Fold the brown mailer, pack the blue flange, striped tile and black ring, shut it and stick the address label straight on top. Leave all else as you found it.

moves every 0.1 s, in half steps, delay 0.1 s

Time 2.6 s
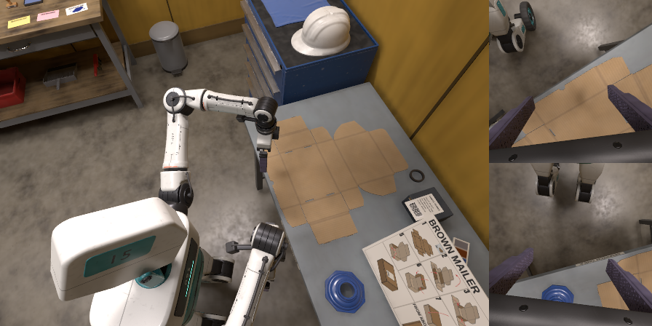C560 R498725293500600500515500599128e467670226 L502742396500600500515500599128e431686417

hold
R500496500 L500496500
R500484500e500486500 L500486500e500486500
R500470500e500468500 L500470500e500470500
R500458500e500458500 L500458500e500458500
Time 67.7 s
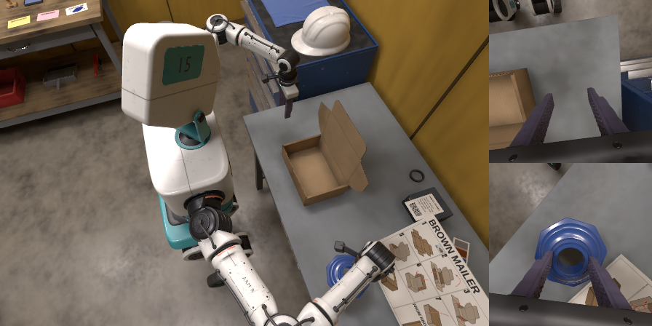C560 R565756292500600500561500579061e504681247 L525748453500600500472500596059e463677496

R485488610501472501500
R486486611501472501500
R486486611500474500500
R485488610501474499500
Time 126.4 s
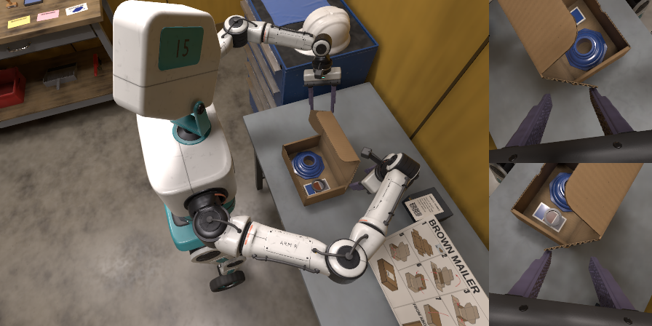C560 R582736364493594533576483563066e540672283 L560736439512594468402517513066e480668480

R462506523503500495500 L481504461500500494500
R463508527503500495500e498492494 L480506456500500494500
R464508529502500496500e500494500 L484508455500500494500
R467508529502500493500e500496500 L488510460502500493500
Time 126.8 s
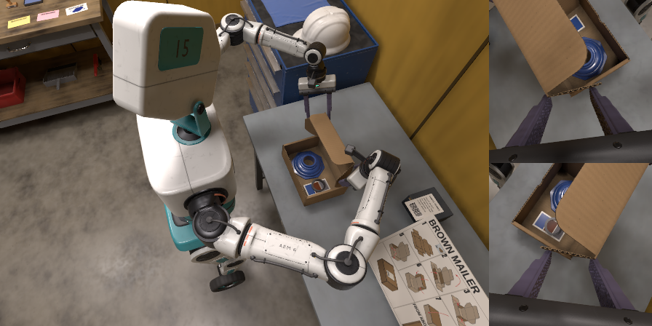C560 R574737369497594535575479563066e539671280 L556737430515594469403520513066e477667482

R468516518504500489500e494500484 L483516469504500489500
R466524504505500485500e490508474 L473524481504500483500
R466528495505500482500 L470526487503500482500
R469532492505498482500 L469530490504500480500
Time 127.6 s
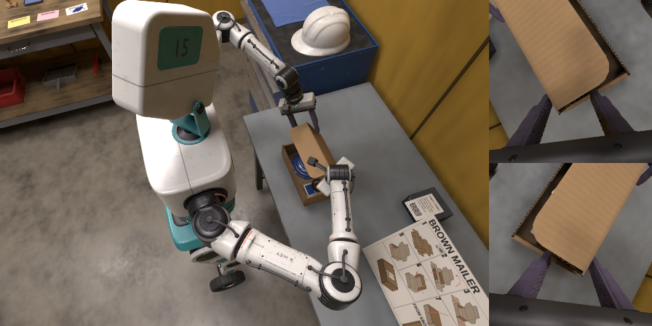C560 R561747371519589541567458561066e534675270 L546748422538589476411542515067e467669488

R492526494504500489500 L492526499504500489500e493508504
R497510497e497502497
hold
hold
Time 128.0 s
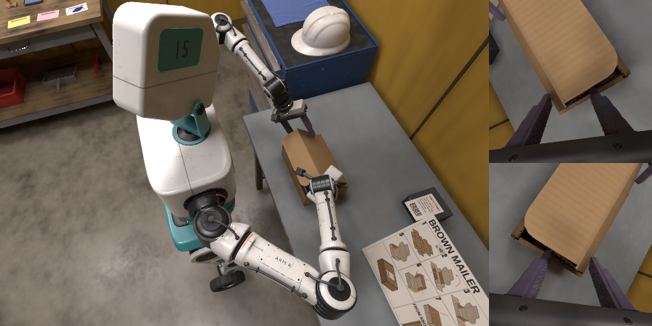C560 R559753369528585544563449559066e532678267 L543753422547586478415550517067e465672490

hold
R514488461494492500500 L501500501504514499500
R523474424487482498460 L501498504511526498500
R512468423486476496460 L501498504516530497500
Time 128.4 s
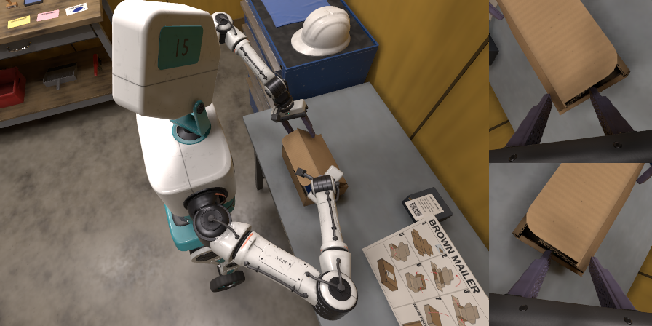C560 R560752367526586543561451562066e531677265 L544753422546586477416550521067e465671490

R491472441483472496460 L501500504513530497500
R470478463480470496500 L501502504511530498500
R457482479480470496460 L501502504513528499500
R451484484480472496470 L501502504513526499500
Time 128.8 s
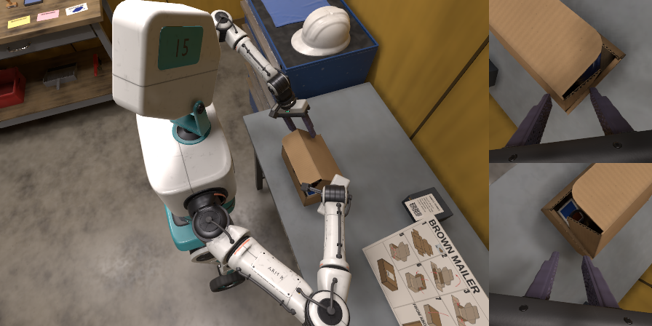C560 R560746354522590538548456576040e525672256 L544752423543587476423550541067e465669490

R450484486480472496500e504476507 L503504503513528499500
R449486494480470496500e510476515 L503504503511528501500
R450488504480470496500 L503502503510526499500
R451488517480470496500 L500502503507516499500
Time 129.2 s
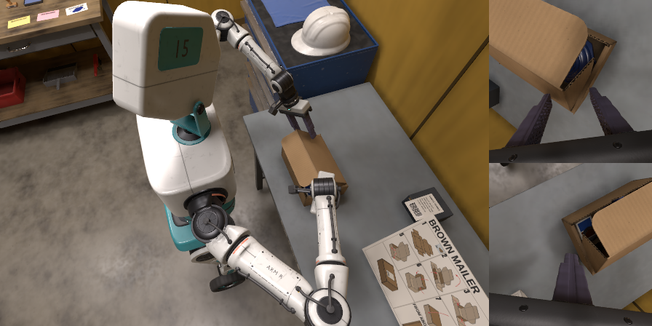C560 R547742350517594528525468592000e526668258 L545752424539589475436545562067e467668489

R449490529482470497500
R448490538483470496500
R449492539482470495500
R459498547480472496500
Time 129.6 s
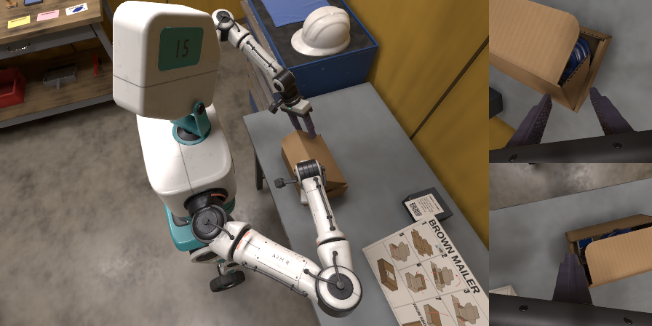C560 R536740356516597518502481598000e533664269 L546752424538589475441544567067e467668488

R471504558482472497500
R482510567483470496500e527484612
R490516567483472496500e519488612
R503528548490482498500 L497504500
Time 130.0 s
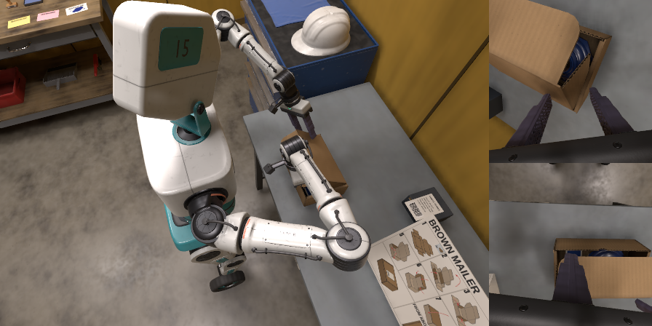C560 R529741368516598508480496598000e540660292 L546752424538589475441544567067e467668488

R513538521 L496506501
R517540504 L494508500
R518538503 L493510498
R520538504 L492512499
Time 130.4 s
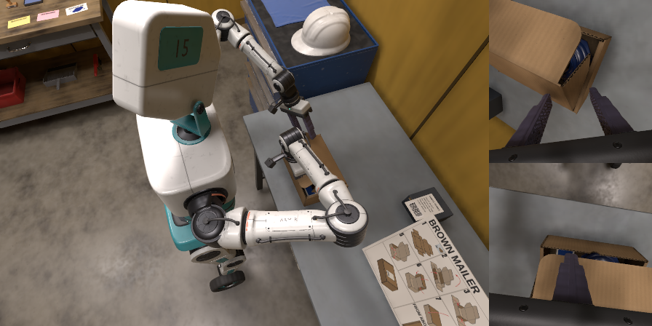C560 R531748374516599504472500596000e542663302 L545753424538589475441544567066e467668488

R520536504 L492512499
R517534504 L492514499
R512530505 L492516499
R508526503 L492516499
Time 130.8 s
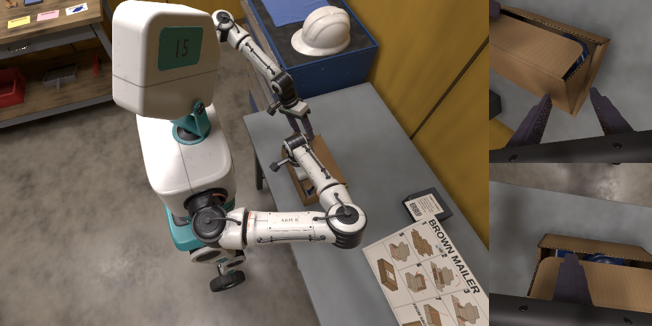C560 R535756375516599505472500596000e543668303 L544755424538589475441544567067e467669489

R504522502 L493516498
R500520500 L494516500
R500516500 L494516500
R497510500 L494518500
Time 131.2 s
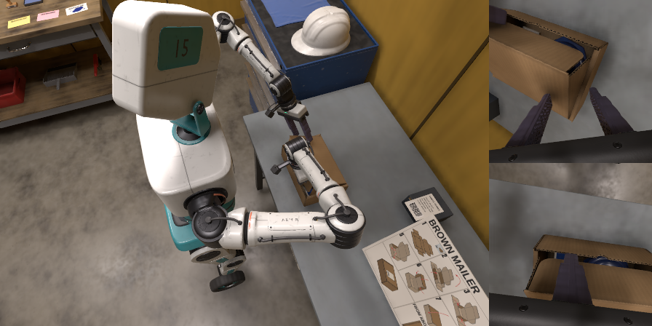C560 R535761375516599505472500596000e543671303 L543757423538589475441544567067e467670489

R492502497e500494500 L492520499
R481488487e499484493 L492524499
R472472474 L492526499
R475452453 L494526500
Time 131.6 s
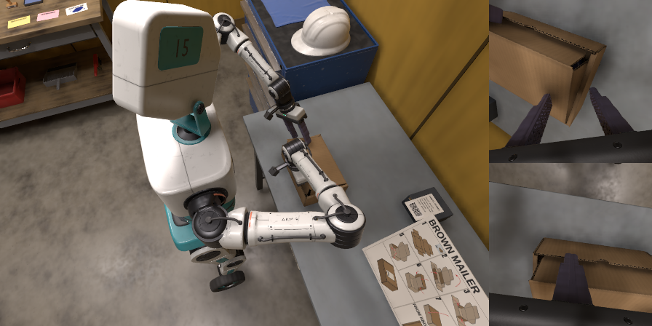C560 R533761374516599505472500596000e543670303 L542761423538589475441544567067e467672489

R482444441 L494528500
R491462460 L497528500e509508495
R498486486 L499526501e512506495
L499522501e509504495
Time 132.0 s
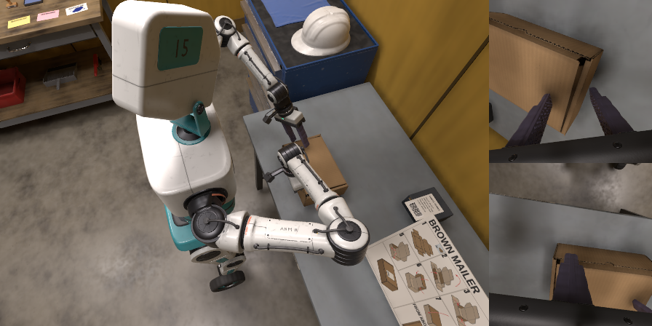C560 R529751365517598506472499596000e541664293 L540766423538589475441544567066e467674489

L501516501e507504496
R500500500 Le503504497
hold
hold
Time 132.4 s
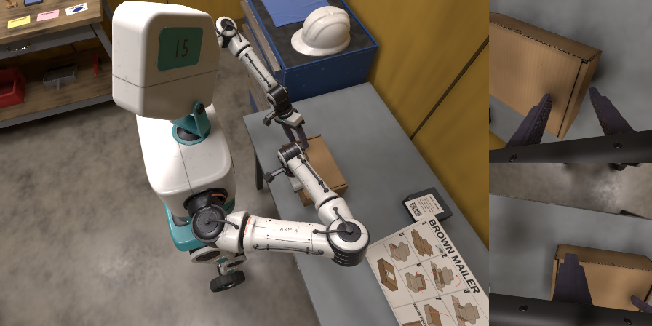C560 R529751364516599505472500596000e541664292 L540768423538589475441544567066e468675488

hold
hold
R532502493507514496540 L494498511504504504500
R562504488514526495540 L489492521509508508500
R573504483519530494540 L489486523509510508500
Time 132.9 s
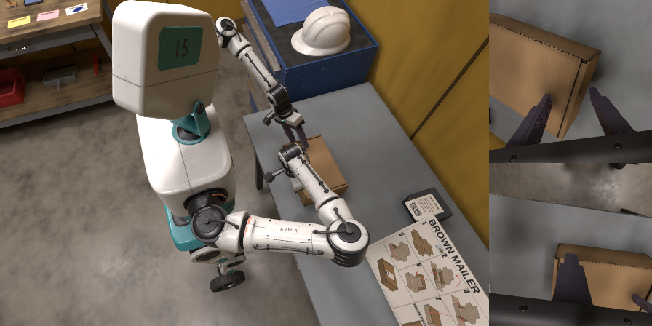C560 R532751364518598506476498597000e541665290 L540768423537590475441543568067e468674488

R572502485519530494540e484508442 L490484522508510506500
R572502485519530494521e483508454 L489484523507510507500
R573502483519532494500 L489484523507510507500
R572504482519532494500 L489484523508510506500
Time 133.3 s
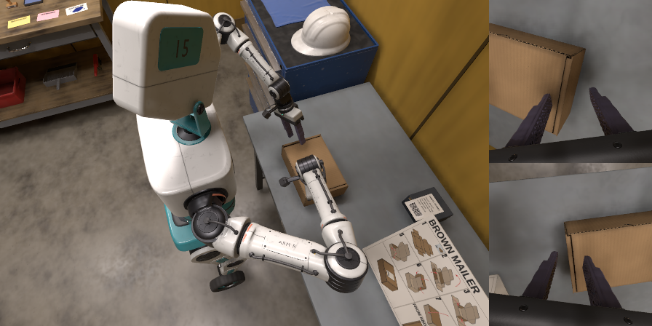C560 R548752361524596515498485599044e538667278 L537765429530593478445536575066e467671489

R573502483517530493500 L490484522509510508500
R572502485517530493500 L487484522508510509500
R572502485519530494500 L489484523507510507500
R573502483519530494500e489508478 L489484523508510506500
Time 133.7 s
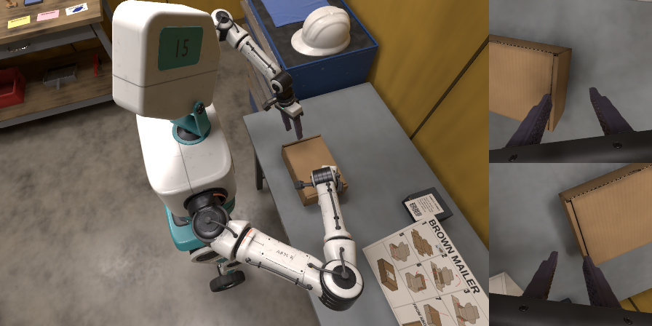C560 R564753357532592521520471594044e534671270 L535762433523596482449528581066e465668489

R575502482519532494500 L487484522508510506500
R572502482519532494500 L489486523508510509500
R572502482517530493500 L489486523508510509500
R575502482517530493500 L489484523508510506500
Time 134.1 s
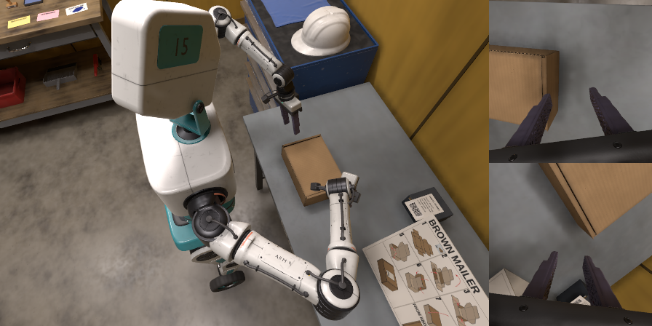C560 R580753353541588525540458581044e532674266 L532758439517598486454521586066e464665490

R573502480520530493500 L489484523508508506500
R572502482520530493500 L489484523507510507500
R572500482517532493500e504512507 L489484523508510509500
R572500482517532493500e505510509 L489484523509510508500
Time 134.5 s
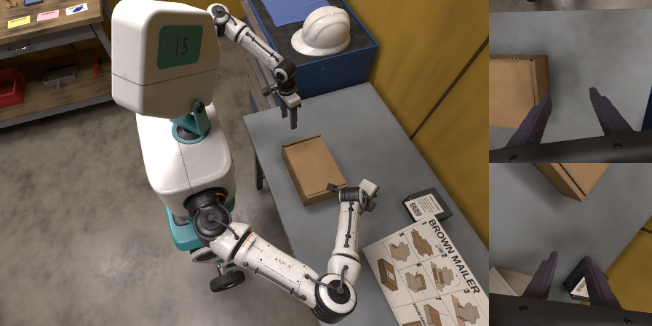C560 R594754350550582527553446566044e531678265 L530755443512599490459514590066e463663490

R573500480519530494500e505514509 L487484522508510506500e497482497
R572502479519530494500e506520513 L487484522507510507500
R573500480517530493500e506516513 L489484523508510509500
R572502479517530493500 L490484525508510506500
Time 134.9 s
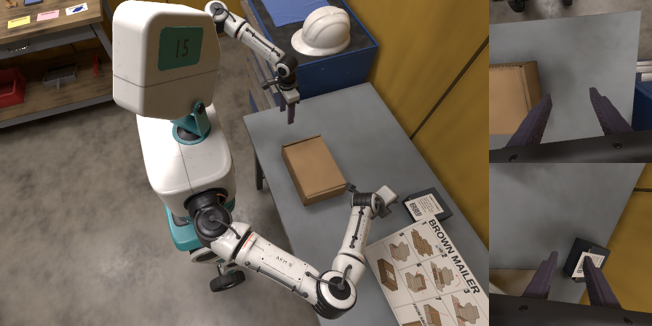C560 R612754345560576524564435541044e533681268 L527751449505600495466506594066e463660489

R566500481517528493500 L489486523508508506500
R540500488510518496500 L492490512504506504500
hold
L500500500
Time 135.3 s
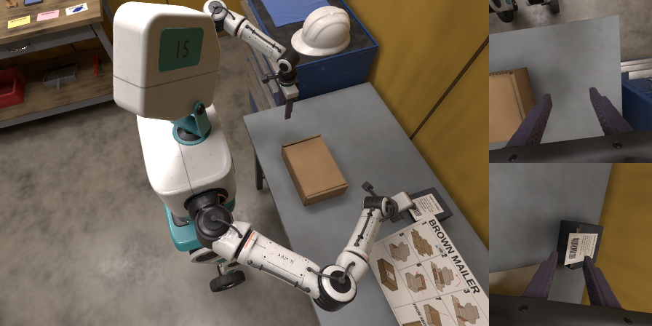C560 R625754341567571520568430521044e534684271 L525748453500600500472500596066e462659489

hold
R504504499
R522522504
R540540512
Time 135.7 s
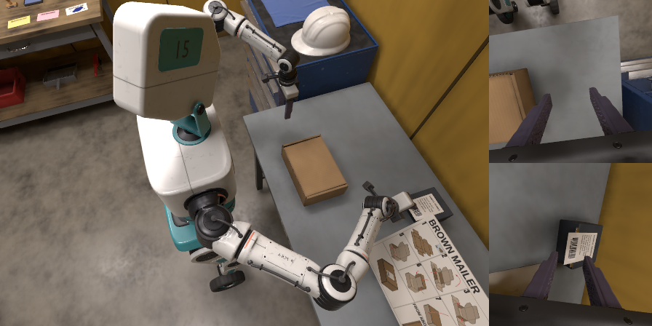C560 R625754341568571520568429521044e534685272 L525748453500600500472500596066e462659489

R542546514501500499500
R536538511e513516542
R529530509
R524522509
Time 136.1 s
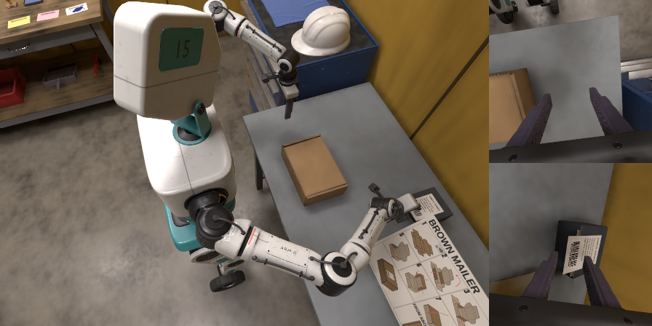C560 R634763344568571520568429520044e538689281 L525748453500600500472500596066e463658489

R512516505
hold
hold
R499500499500500500460
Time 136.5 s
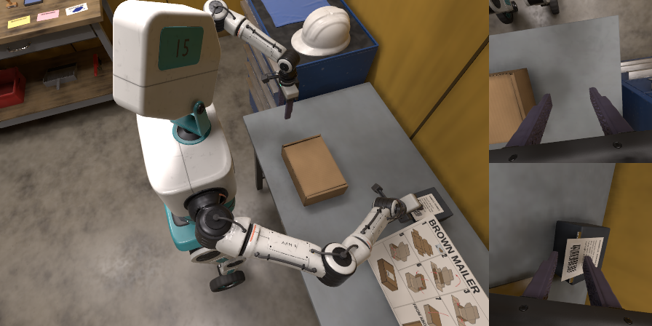C560 R637767345568571521568429520044e539691285 L525748453500600500472500596066e463658489

R501500499500500500460
R500500500500500500460
R500500500500500500460
hold
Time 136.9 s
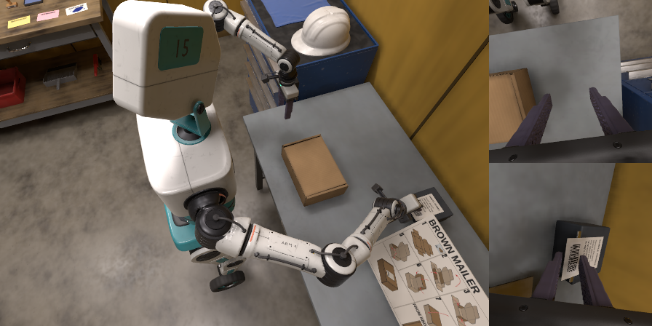C560 R637766345568570521567429520029e539691285 L525748453500600500472500596066e463658489

hold
R500514500
R499504499
R499492499
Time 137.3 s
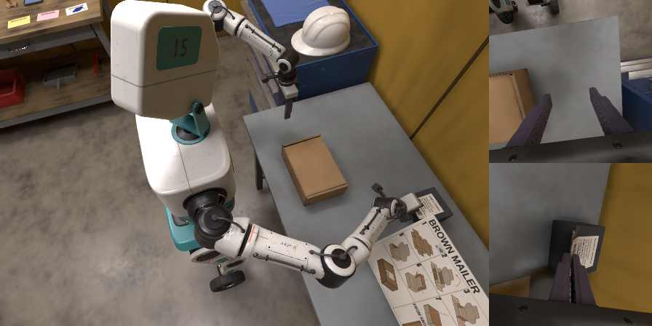C560 R637764345569569521566428520003e538690284 L524748453500600500472500596066e463658489

R496482498
R494470500
R499452501
R500446500
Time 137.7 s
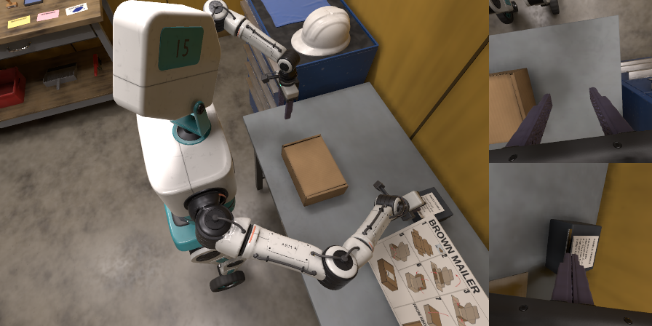C560 R637760345568570521567429520000e538688283 L525748453500600500472500596066e463658489

R499442499e501466489
R500438500
R501438499
R501442501
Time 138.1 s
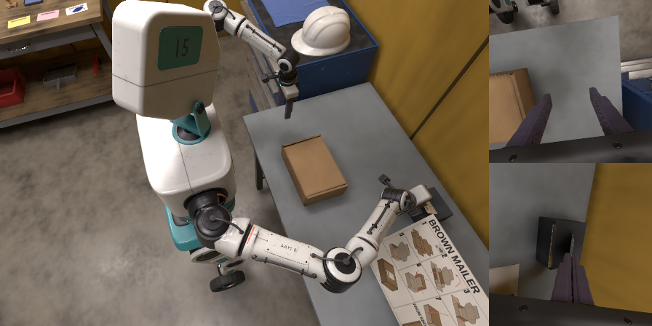C560 R637747345568570521567429520000e538681280 L525748453500600500472500596066e463658489

R500464500
hold
hold
hold
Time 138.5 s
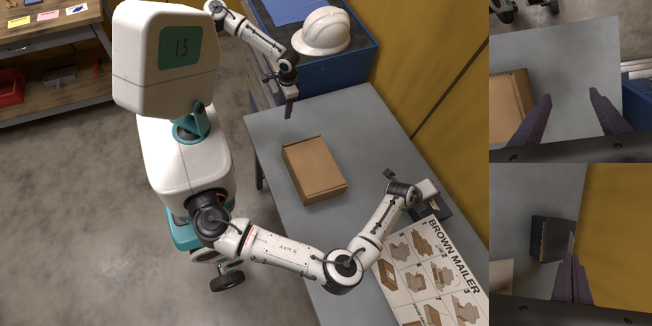C560 R637739345568571521568429520000e538678279 L525748453500600500472500596066e463658489

R500500500
R493500504
R459500523
R422500542e495492486
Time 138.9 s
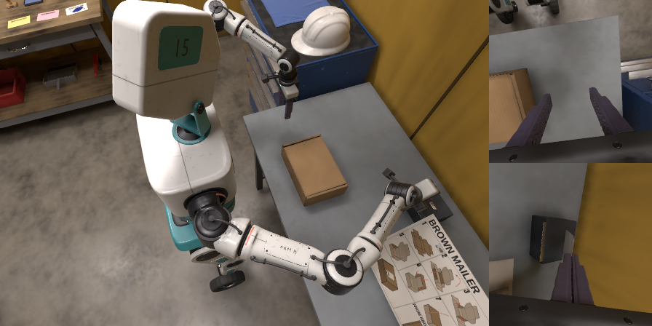C560 R636739345568570521567429520000e538678279 L525748453500600500472500596066e463658489

R403498554e498490491
R402498555
R403500554
R402500555e503526513
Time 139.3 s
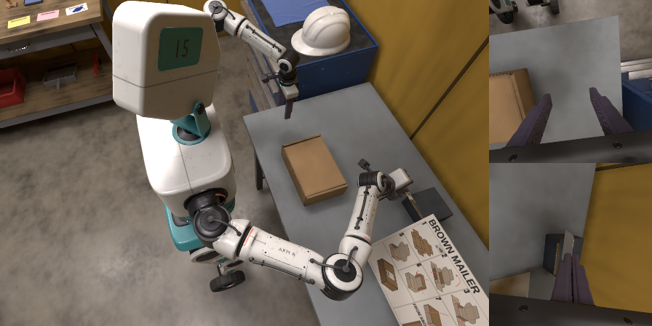C560 R620739354568570521567429520000e537677276 L525748453500600500472500596066e463659489

R400502556499502501500e504546520
R402502555e504556526
R403500554e503562537
R403500554e500572545
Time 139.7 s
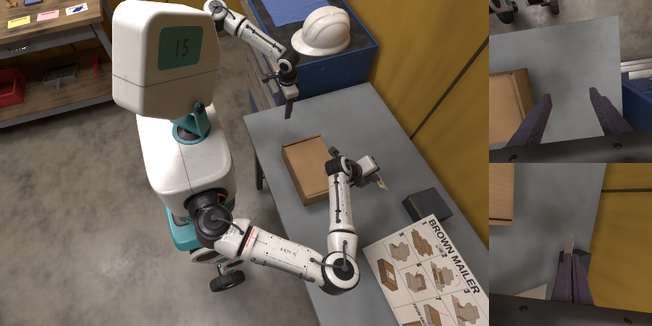C560 R596739367568570520568429520000e538685280 L525748453500600500472500596066e463658489

R402500555e496578556
R402500555e490582567
R403500554e484580576
R403500554e475580586
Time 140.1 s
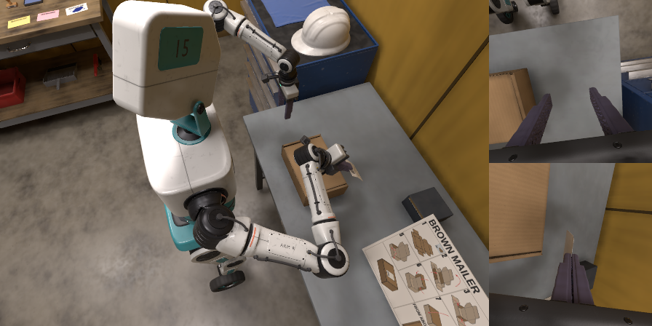C560 R577738377568571520568429520000e537702291 L525748453500600500472500596066e463658489

R403500554e463580594
R409500551e456572592
R443500532e468544558
hold
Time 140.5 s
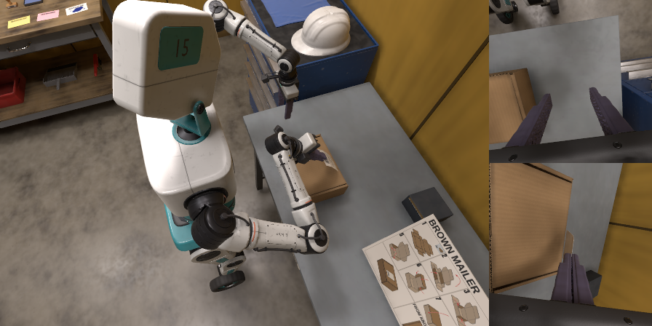C560 R553738390568571520568429520000e529719311 L525748453500600500472500596066e463658489

hold
hold
R500504503
R500510503500498500500e489516496
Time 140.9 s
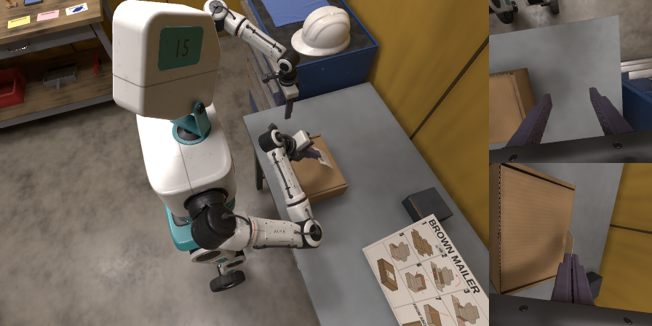C560 R551738391568571520568429520000e528721313 L525748453500600500472500596066e463658489

R500522500e478530493
R500530500e471536491
R500528500e473530494
R494524500e478526493
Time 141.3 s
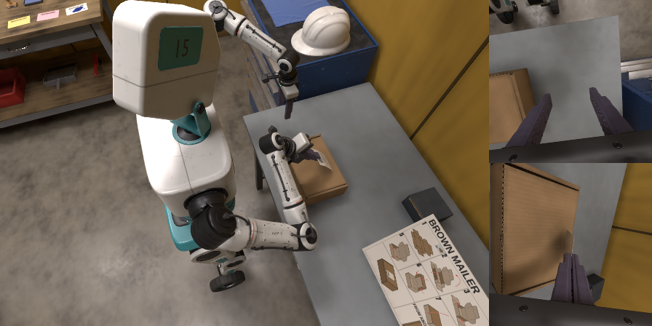C560 R551743391568571520568429520000e524726312 L525748453500600500472500596066e463658489

R486528496e472530493
R478532493e462536491
R474538491e455540489
R475542493e453540486
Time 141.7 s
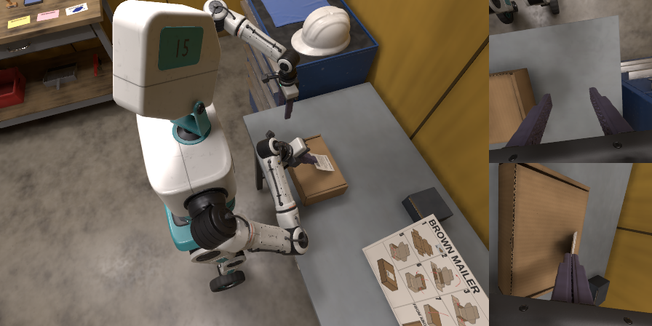C560 R549748391568571520568429521000e517732310 L525748453500600500472500596066e463658489

R480542496e453536486
R487538498e457530487
R493530498e465522491
R496520498500500500514e475514493
